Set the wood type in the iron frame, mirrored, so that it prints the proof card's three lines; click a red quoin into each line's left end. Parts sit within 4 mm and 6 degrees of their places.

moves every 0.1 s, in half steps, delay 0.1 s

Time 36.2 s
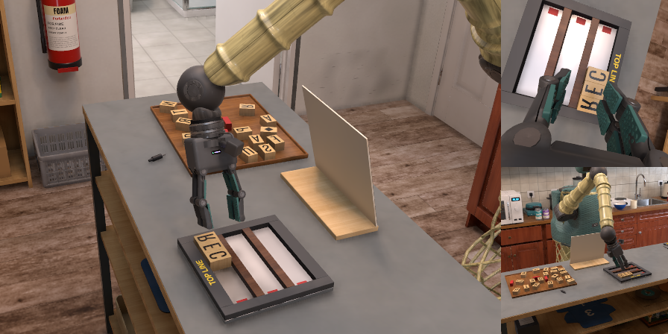C530 R496661489519590462410500456050e578534518

R484500620
R486500620e473488555
R486500620e473492553
R486500618e473494557
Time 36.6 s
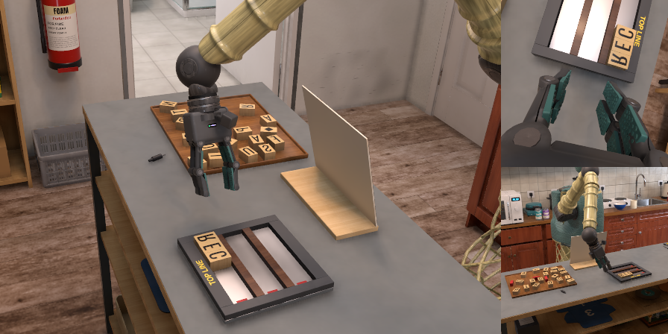C530 R493661515519590461410500456050e572530531

R484500620e472494563
R486500622e472496563
R486500620e472498563
R486502618e472504565
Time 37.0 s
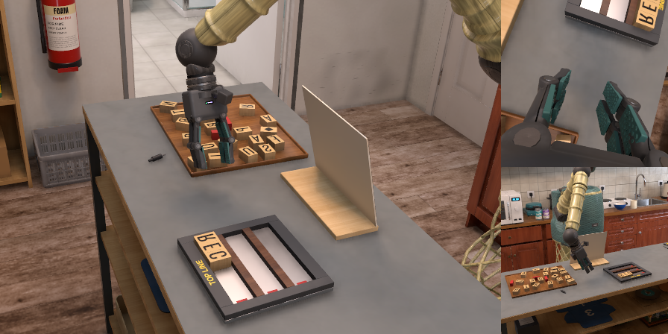C530 R489661542519590462410500456050e566529545

R485504616e472506565
R487510608e474510559
R489514592e475514551
R492516563e481514534
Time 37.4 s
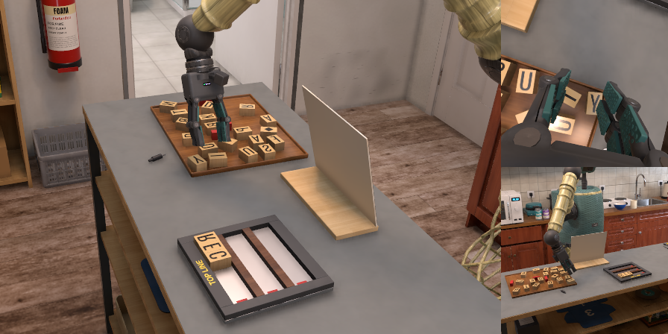C530 R486663567519590461410500456050e560530560

R496514537e486512519
R500508516
R500502504
hold
